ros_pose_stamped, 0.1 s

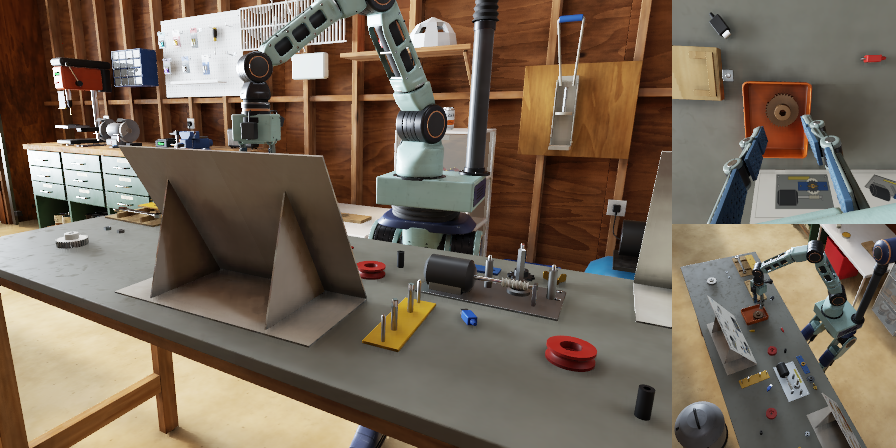R 437 -265 137, 0 0 -100, -21 98 0, 52. Base. Camera 1313 362 322, -87 -43 -24, -44 90 0
pose: {position: {x: 0.4374, y: -0.2654, z: 0.1369}, orientation: {x: -0.107, y: 0.994, z: 0.000, w: 0.000}}
gripper: {position: 0.0521}
base: {forward: 0.0000, left: 0.0000, turn_left: 0.000}

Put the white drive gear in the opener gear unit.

pose: {position: {x: 0.4373, y: -0.2661, z: 0.1365}, orientation: {x: -0.107, y: 0.994, z: 0.000, w: -0.001}}
base: {forward: 0.0000, left: -0.0078, turn_left: 0.000}
